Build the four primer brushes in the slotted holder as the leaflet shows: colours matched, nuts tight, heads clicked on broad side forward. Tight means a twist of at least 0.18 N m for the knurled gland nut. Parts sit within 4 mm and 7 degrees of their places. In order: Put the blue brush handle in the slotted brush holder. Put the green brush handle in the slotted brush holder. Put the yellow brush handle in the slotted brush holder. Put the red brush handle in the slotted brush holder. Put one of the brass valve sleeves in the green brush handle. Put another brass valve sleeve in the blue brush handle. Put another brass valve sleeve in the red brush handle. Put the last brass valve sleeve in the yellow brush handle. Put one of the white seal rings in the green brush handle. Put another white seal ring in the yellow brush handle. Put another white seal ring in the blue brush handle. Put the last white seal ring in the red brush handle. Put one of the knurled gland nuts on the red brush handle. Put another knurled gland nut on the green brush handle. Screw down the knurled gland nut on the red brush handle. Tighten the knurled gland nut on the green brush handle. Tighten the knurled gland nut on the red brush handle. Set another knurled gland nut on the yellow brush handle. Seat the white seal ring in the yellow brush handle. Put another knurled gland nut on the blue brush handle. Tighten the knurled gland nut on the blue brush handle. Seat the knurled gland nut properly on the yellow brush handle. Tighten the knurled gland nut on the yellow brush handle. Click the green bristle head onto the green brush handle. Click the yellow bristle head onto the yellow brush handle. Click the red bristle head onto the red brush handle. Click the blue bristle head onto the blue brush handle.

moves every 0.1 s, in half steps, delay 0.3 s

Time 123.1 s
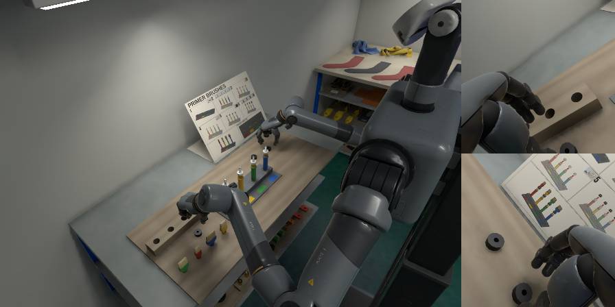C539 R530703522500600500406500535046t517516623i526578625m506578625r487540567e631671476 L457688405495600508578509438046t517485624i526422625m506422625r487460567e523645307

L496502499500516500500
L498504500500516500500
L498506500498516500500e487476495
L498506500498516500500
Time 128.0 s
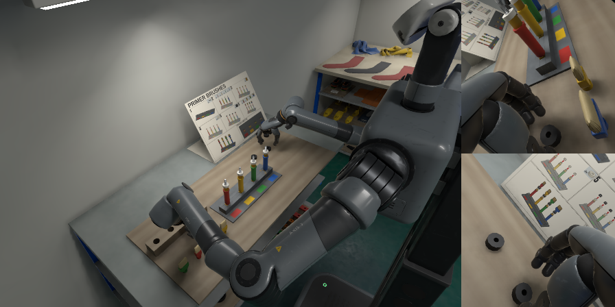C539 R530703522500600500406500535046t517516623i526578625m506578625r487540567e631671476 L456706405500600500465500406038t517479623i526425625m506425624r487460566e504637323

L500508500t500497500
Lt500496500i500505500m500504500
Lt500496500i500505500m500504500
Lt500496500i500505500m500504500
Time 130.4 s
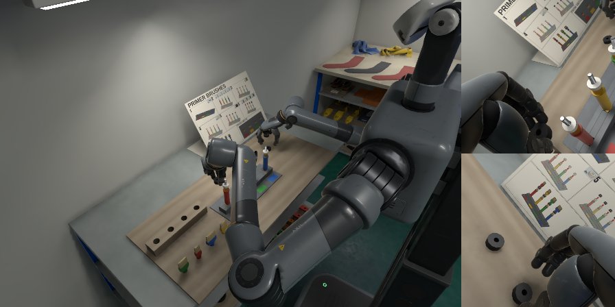C539 R530703522500600500406500535046t517516623i526578625m506578625r487540567e631671476 L480667430500600500545500411019t517471623i525437625m506435624r487459557e503631319

hold
hold
hold
hold
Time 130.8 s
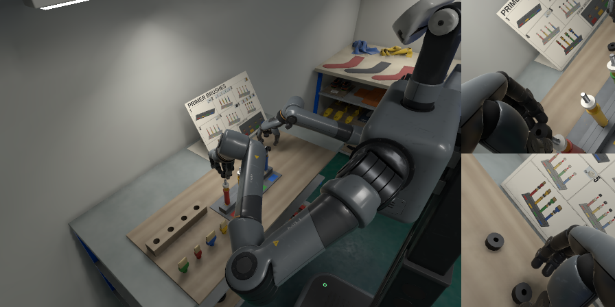C539 R530703522500600500406500535046t517516623i526578625m506578625r487540567e631671476 L483666433500600500548500412019t517471623i525437625m506435624r487458557e502633323

L500510502
L499520504
L500520502
L500514500
L500512500500498500500
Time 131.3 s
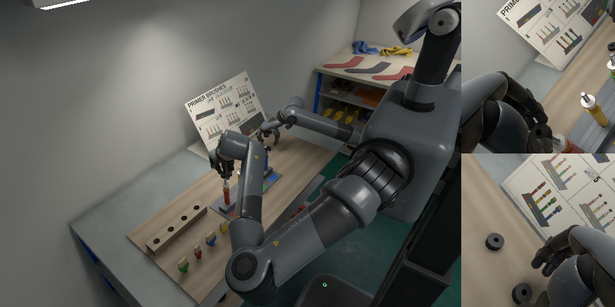C539 R530703522500600500406500535046t517516623i526578625m506578625r487540567e631671476 L483667433500600500548500412019t517471623i525437625m506435624r487458557e502633323

L502512500
L500514500
L500516498
L500516498
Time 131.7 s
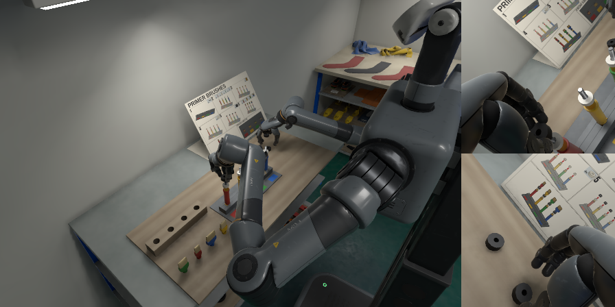C539 R530703522500600500406500535046t517516623i526578625m506578625r487540567e631671476 L483671434500600500549500413019t517471623i525437625m506435624r487458557e503635323

L498512500500500498500
hold
hold
hold
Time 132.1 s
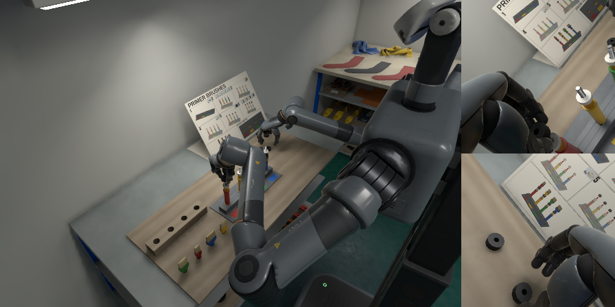C539 R531703522500600500406500535046t517516623i526578625m506578625r487540567e631671476 L483672434499600500549501413018t517471623i525438625m506435624r487458557e504636323

L500510498
hold
hold
hold
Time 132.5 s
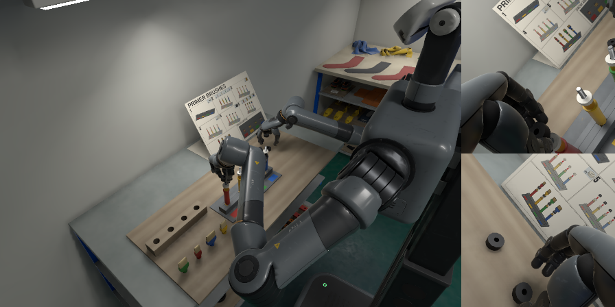C539 R531703522500600500406500535046t517516623i526578625m506578625r487540567e632671476 L483672434500600501549501413018t517471623i525438625m506435624r487458557e504636323

hold
hold
hold
hold
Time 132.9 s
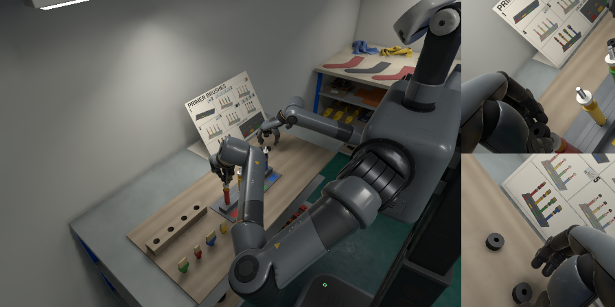C539 R531703522500600500406500535046t517516623i526578625m506578625r487540567e631671476 L483672434500600501549501413018t517471623i525438625m506435624r487458557e504636323

L498498498
L500486498
L498476500
L500474500
L502484498
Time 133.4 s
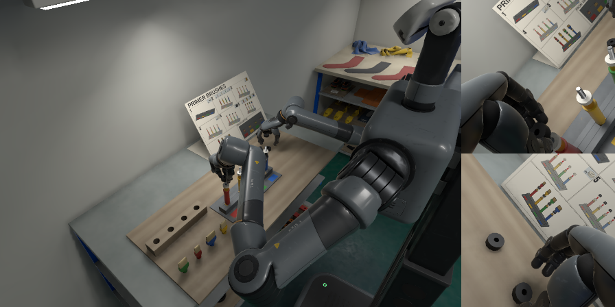C539 R530703522500600500406500535046t517516623i526578625m506578625r487540567e631671476 L483671434500600500549500413018t517471623i525438625m506435624r487458557e503635323

hold
L500498500
hold
hold
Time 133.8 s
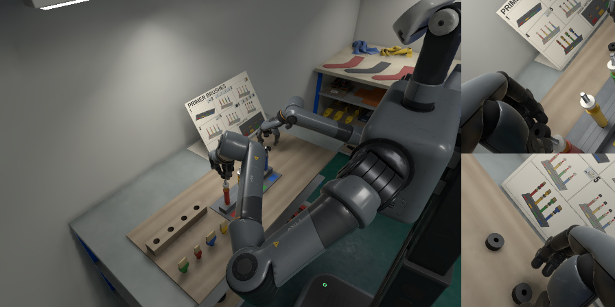C539 R530703522500600500406500535046t517516623i526578625m506578625r487540567e631671476 L483667433500600500549500413018t517471623i525438625m506435624r487458557e503634323

hold
L500508500505500505500
L502518500509500508500
L502520498505500505500
L500514500502500502500
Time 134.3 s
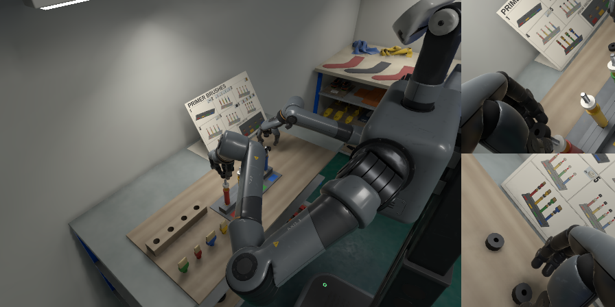C539 R530703522500600500406500535046t517516623i526578625m506578625r487540567e632671476 L483668434499600502549502413018t517471623i525438625m506435624r487458557e503634322

L500512500
L500512500
L500512500
L500514498
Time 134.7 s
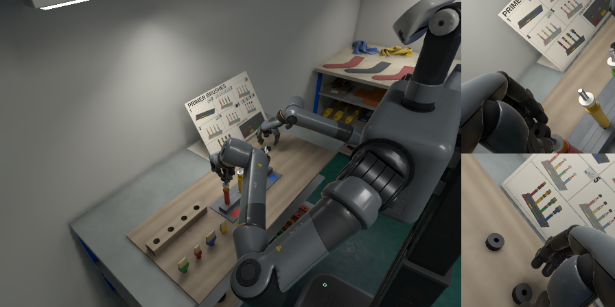C539 R530703522500600500406500535046t517516623i526578625m506578625r487540567e631671476 L483671434496600504549505413018t517471623i525438625m506435624r487458557e505636321

L500514498
L500514500
hold
hold
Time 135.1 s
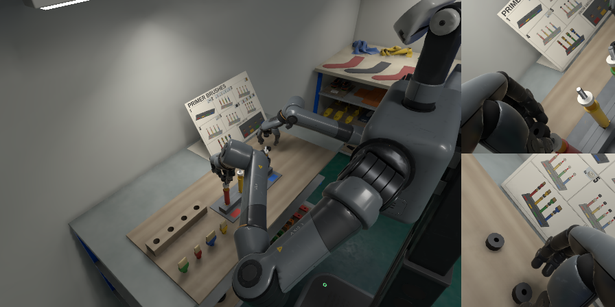C539 R531703522500600500406500535046t517516623i526578625m506578625r487540567e631671476 L483672434496600505549506413018t517471623i525438625m506435624r487458557e505637321

L498500498
L498486498
L498476500
L500472500
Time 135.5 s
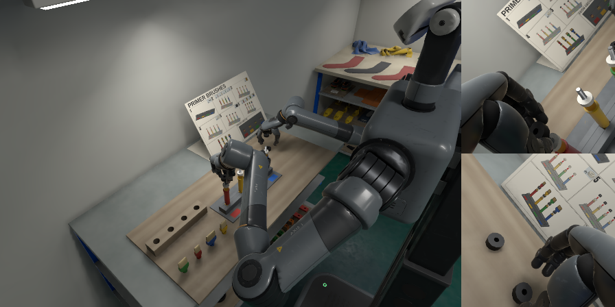C539 R531703522500600500406500535046t517516623i526578625m506578625r487540567e632671476 L483672434496600504549506413018t517471623i525438625m506435624r487458557e505637321

L502482498
hold
hold
hold
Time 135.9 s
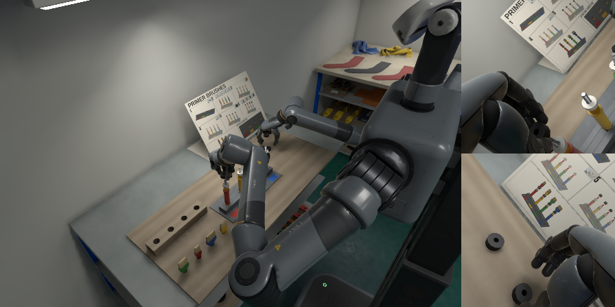C539 R530703522500600500406500535046t517516623i526578625m506578625r487540567e631671476 L483667434496600504549505413018t517471623i525438625m506434624r487458557e504635321

L500510500
L502518500
L502518500
L500514500
L500512500
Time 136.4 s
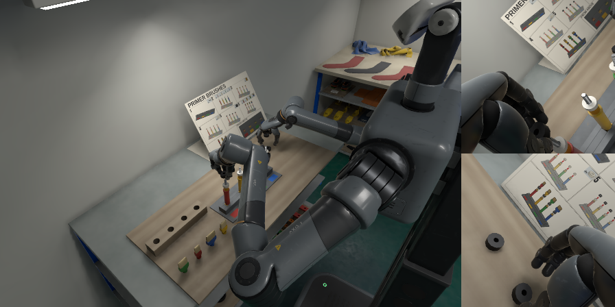C539 R530703522500600500406500535046t517516623i526578625m506578625r487540567e632671476 L483669434496600504549505413018t517471623i525438625m506434624r487458557e505636321

L500512500
L500512500
L500514498
L500514498
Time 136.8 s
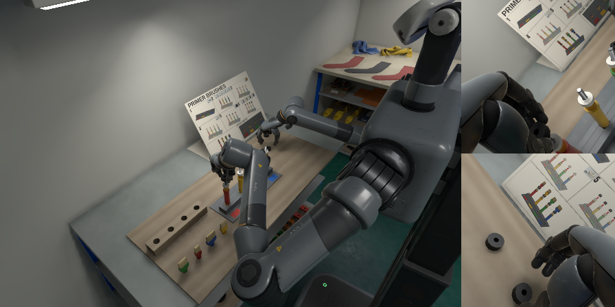C539 R530703522500600500406500535046t517516623i526578625m506578625r487540567e632671476 L483671434496600504549505413018t517471623i525438625m506434624r487458557e505637321

hold
hold
L498500500
L498488498
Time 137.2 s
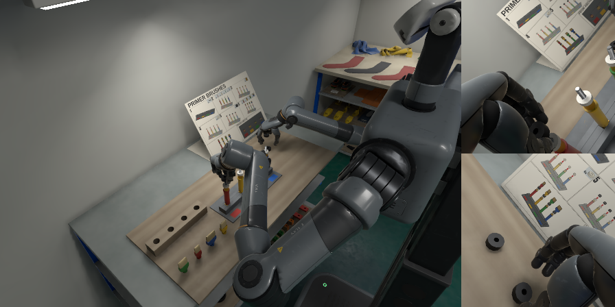C539 R531703522500600500406500535046t517516623i526578625m506578625r487540567e631671476 L483672434496600505549506413018t517471623i525438625m506434624r487458557e505637321

L498476500
L500470500
hold
L502494500
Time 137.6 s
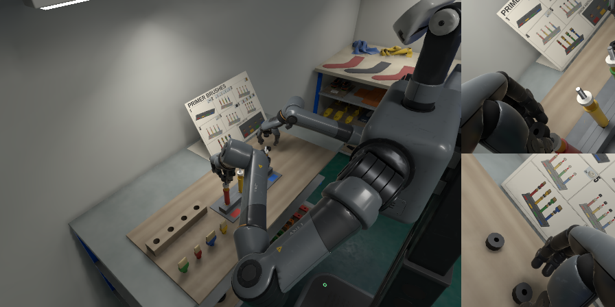C539 R530703522500600500406500535046t517516623i526578625m506578625r487540567e632671476 L483671433496600504549505413018t517471623i525438625m506434624r487458557e505637321

hold
hold
hold
L500508498
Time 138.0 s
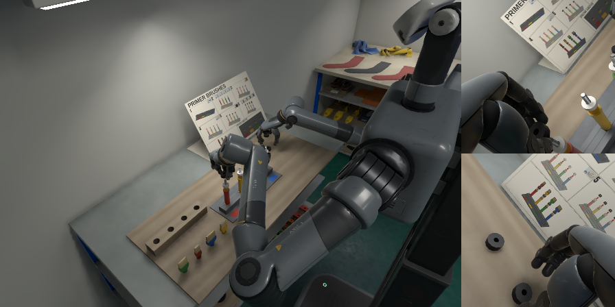C539 R530703522500600500406500535046t517516623i526578625m506578625r487540567e631671476 L483667434496600504549505413018t517471623i525438625m506434624r487458557e504635321

L502518498
L502518500
L500514500
L498512500
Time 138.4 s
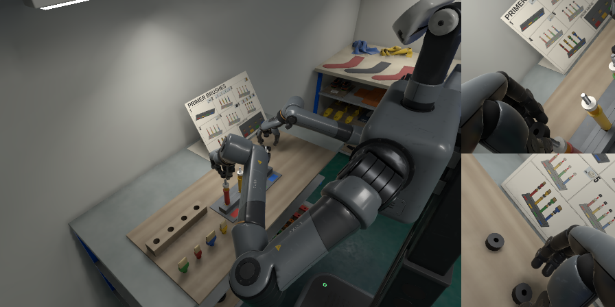C539 R530703522500600500406500535046t517516623i526578625m506578625r487540567e631671476 L483669433496600504549505413018t517471623i525438625m506434624r487458557e505636321

L500512500
L500512500
L500512500
L500508500
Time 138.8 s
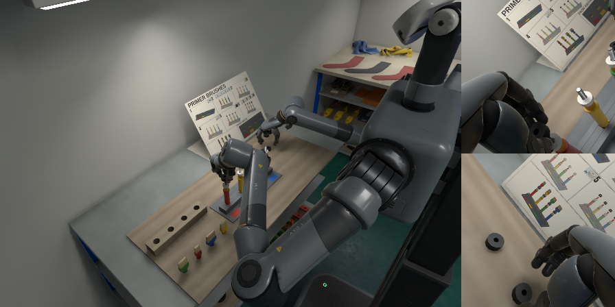C539 R530703522500600500406500535046t517516623i526578625m506578625r487540567e631671476 L483672434496600504549505413018t517471623i525438625m506434624r487458557e505637321

hold
hold
hold
R502514498t500501500m500499500 L500502500500496500500
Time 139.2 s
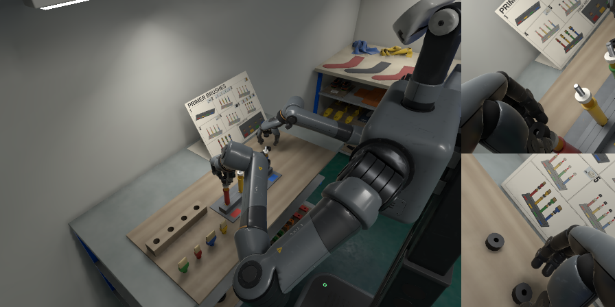C539 R530703522500600500406500535046t517516623i526578625m506578625r487540567e631671476 L483674433496600504549505413018t517471623i525438625m506434624r487458557e506638321

R502528498t500505500i500498500m500498500r500500499 L500504500500490498500
R502530498t500502500r500499500 L500506500498486498500
R500524498t500502500i500499500r500500499 L500508500496486497500
R500520498t500506499i500497500m500496499r500500499 L500508500496486497500
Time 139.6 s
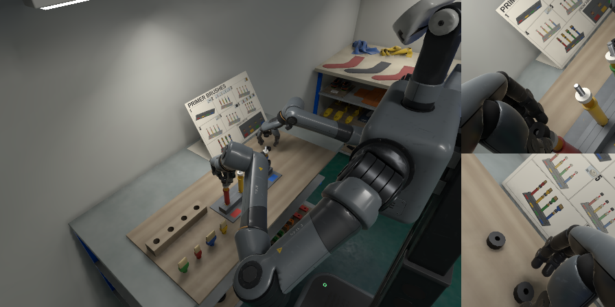C539 R531706522500600500406500535044t517517624i526578625m506577625r487540567e632671475 L483674433497600504552505415018t517471623i525438625m506434624r487458557e506639321

R500516500t500504500i500495500m500495500r500501500 L500506500498486498500
Rt500504500m500495500r500500501 L500506500498486500500
Rt500502500i500495500m500496500 L500508500498486500500
Rt500503500i500495500m500495500 L500506502498488498500e496504509
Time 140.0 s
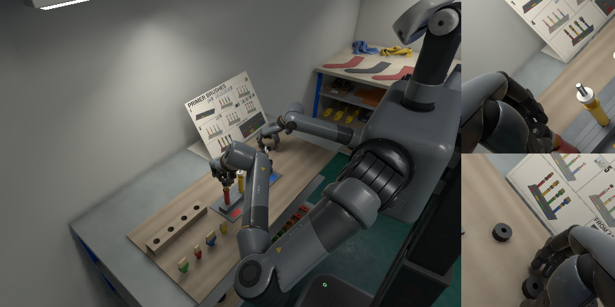C539 R531710521500600500406500535036t517522623i526574625m506573624r487540566e632672474 L483676433498600502561503421018t517471623i525438625m506434624r487458557e506641323

Ri500495500m500495500 L500506500496496497500
Rt499503500i500495500m500496500 L500506500498536500500
R498498500t499503500i500495500m500495500 L500506498498578500500
R498486498t500503500i500495500m500495500 L501504496500598498500
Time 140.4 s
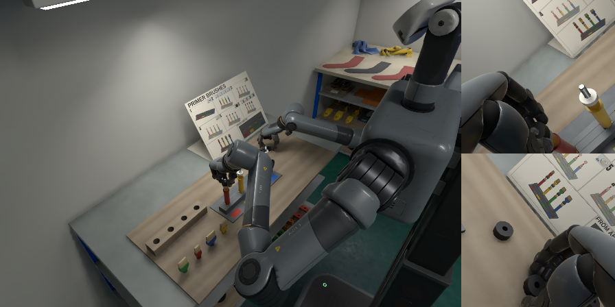C539 R531711521500600500406500535027t517524623i525568625m506568624r487540567e632672474 L483677434499600500567501425018t517471623i525438624m506435624r487458557e506642325

R497468495t500504500i500495500m500495500 L498504498500602498500
R491442486500498500500t500499500i500495500m500501500 L496504499500602500500
R481420472500496500500t500505499i500498499m500498499r500500499 L498504502500602498500
R474414454500494500500t501510498i500497499m500496498r500500497 L500504502500602498500
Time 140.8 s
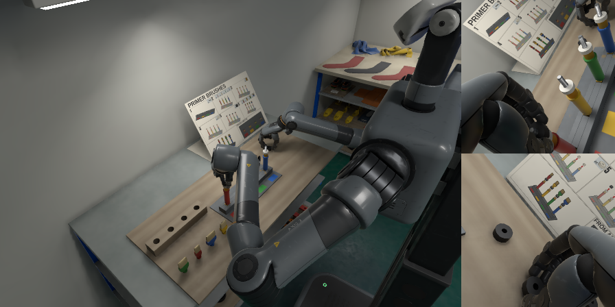C539 R531707521500600500406500535021t517525624i525563625m506564625r487540567e632672474 L483677433499600499507499400018t517471623i525438624m506435623r487458557e501630322

R469416439500492500500t502516496i500496498m500493497 L498504500502604498500
R467422428500492500500t502514496i500495498r500500497 L498502500500604498500
R466428422498492500500i499493498m500493498r500500497 L500502502500604498500t500491498i500504499m500503500r500499500
R467436418498492500500t501513497r500500497e453500493 L502504502500602500500t500497500i500501500m500501500r500499500
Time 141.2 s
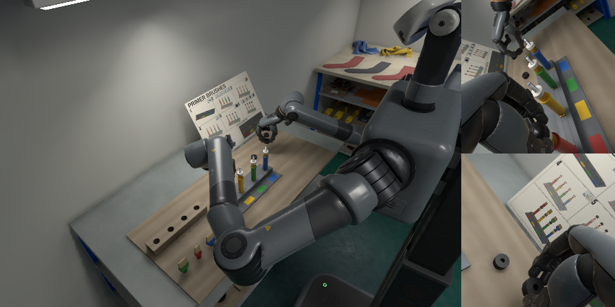C539 R527692513499600500405499532020t516526623i525563625m506564625r487540565e629671476 L483677433499600500445499417018t517471623i525438624m506435623r487458557e496628330

R470442413498492498500r500500497 L502504502500596500500t500501500i500499500m500499500r500501500
R472450407500492498500r500500497 L502502502498560500500t500501500r500501500
R470456402500492500500 L500502500498522500500t500502500i500498500m500498500
R471462398498492500500m500493497r500501497 Lt499502500i500497500m500497500
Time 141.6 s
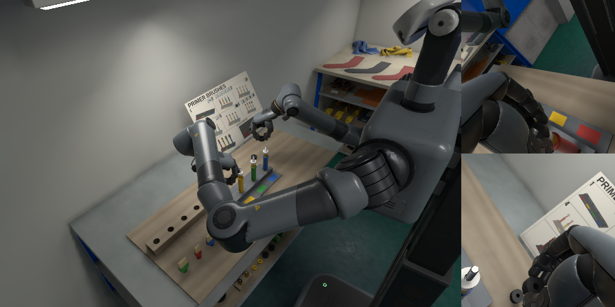C539 R519675493500600500403500526019t517527623i525563625m506563625r487540561e618671475 L483677433500600501401500486019t518472624i525438625m506435624r486457557e491628353

R473470399498494500500 Lt499505500i501492500m500494500r500500502
R478486416500496500500 Lt499505500r500501505
R483502440500496500500r500501499e485498495 Lr500500506
R492506468e497498505 Lm500499501r500501506
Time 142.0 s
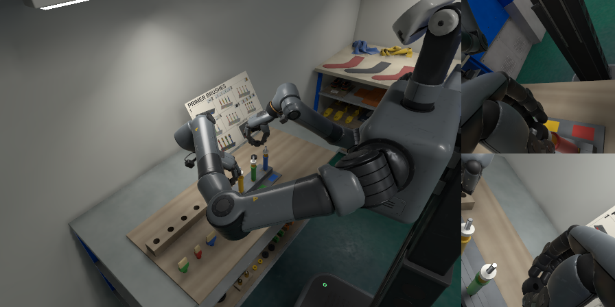C539 R513667474500600500402500521019t517527623i525562625m506563625r487541558e611671473 L483678433500600500400500496024t518474624i525435625m506432624r487458557e491628356

Li500499500r500501505
Lr500501504
hold
hold
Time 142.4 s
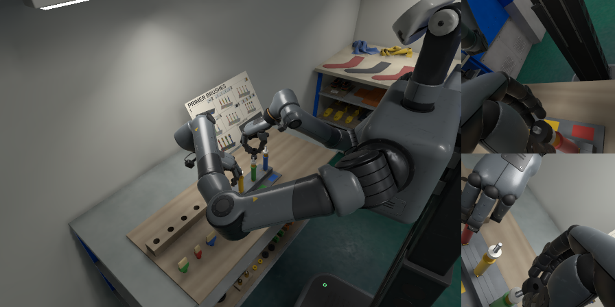C539 R510667463500600500402500519019t517527623i525562625m506563625r487542557e606670472 L483678433500600500400500496034t517479624i526429625m506428625r487459564e491628356

R496510501
R493520503
R496520501
R500514500
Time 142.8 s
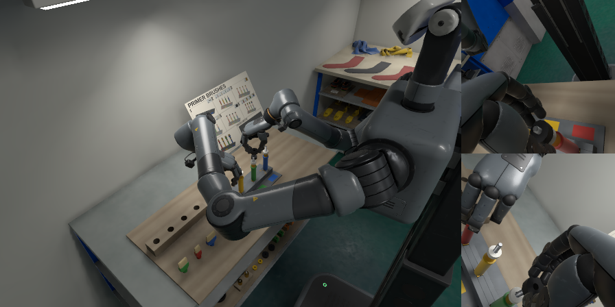C539 R510667463500600500402500519019t517527623i525562625m506563625r487542557e606670472 L483678433500600500400500496034t517479624i526428625m506428625r487460566e491628356

R500510500
R500510500
R502512500
R502514500
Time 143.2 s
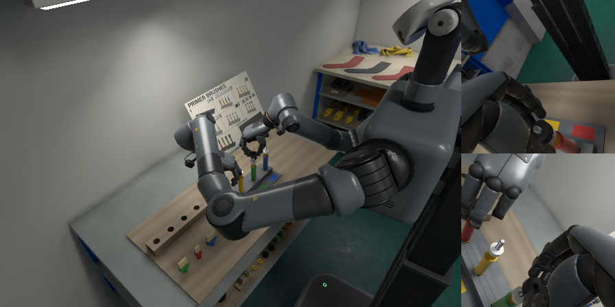C539 R509671464500600500402500519019t517527623i525562625m506563625r487542557e608671471 L483678433500600500400500496034t517479624i526428625m506428625r487460566e491628356

hold
R500502500
hold
hold
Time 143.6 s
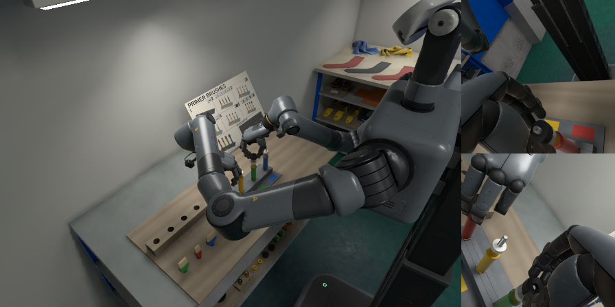C539 R510673464500600500402500519019t517527623i525562625m506563625r487542557e609671471 L483678433500600500400500496034t517479624i526428625m506428625r487460566e491628356

R500500500
R500500500500494502500 L502500500500494500500
R500500500500464500500 L500500500500458500500
R500500500500432498500 L500500498500420500500
R500498500500418500500 L498500498500402500500
R500498498500414500500 L498500498502400498500
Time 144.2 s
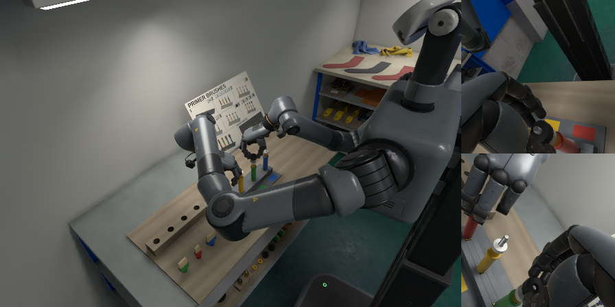C539 R509674464500600500400500508019t517527623i525562625m506563625r487542557e610671473 L483678434500600500402500483034t517479624i526428625m506428625r487460566e492628353

R500498500500412500500 L498498498502398498500
R500500502498414500500 L500500498500398500500
R500500502498416500500e460466529 L500500500500400500500
R500498500500418500500 L502500500502404500500
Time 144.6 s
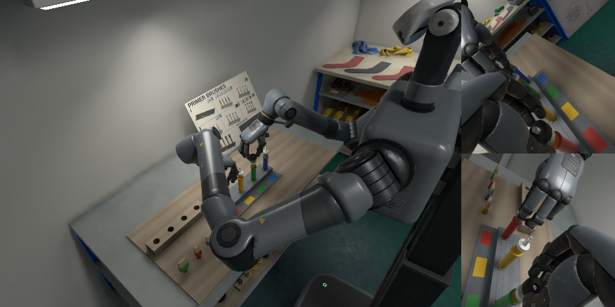C539 R509674463500600501415501447019t517527623i525562625m506563625r487542557e607665483 L482678433500600499439500421034t517479624i526428625m506428625r487460566e496629334

R500498500500418500500 L502500500502404500500
R500500500500418498500 L502500500502404500500
R500500500500416498500t500513496r500501499e444430538 L502500502502402500500
R500500500500416498500e445406550 L502498502502400500500
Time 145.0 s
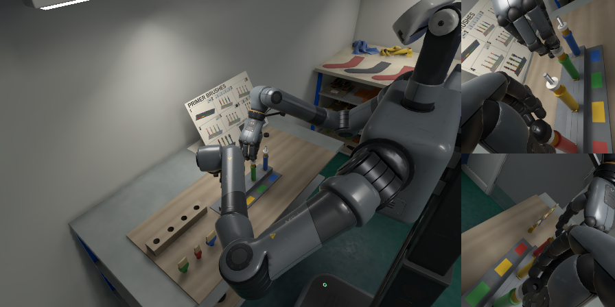C539 R509674464500600500462500407019t517527623i525562625m506563625r487542557e598656489 L482678433500600499508499400034t517479624i526428625m506428625r487460566e501629322

R499500504500416498500e443398540 L502498502500400502500
R500498502498418498500e439404519 L502500500498402502500
R500498502498444500500e458436506 L502498500500432502500
L502498500500472502500
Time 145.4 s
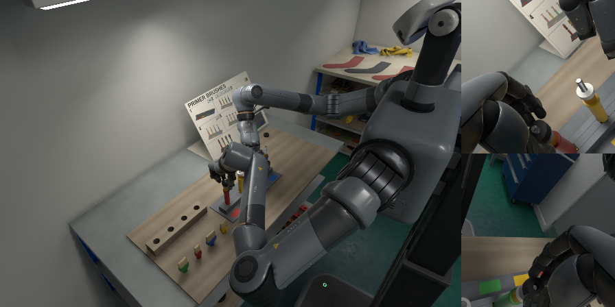C539 R509674463500600501525501403019t516527623i525562625m506563625r486543556e585639497 L483678433501600500573499432034t517479624i526428625m506428625r487460566e505641326

hold
hold
hold
Lt500498500i500502500m500502500
